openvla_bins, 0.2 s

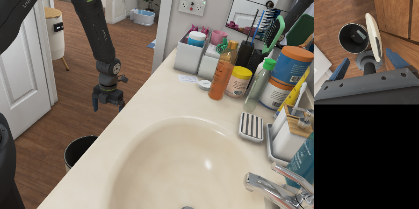R -207 36 940, -13 80 58, 92 32 -23, 110. Camera 1247, 14 -81 -58

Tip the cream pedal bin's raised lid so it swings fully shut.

124 140 138 128 128 128 254
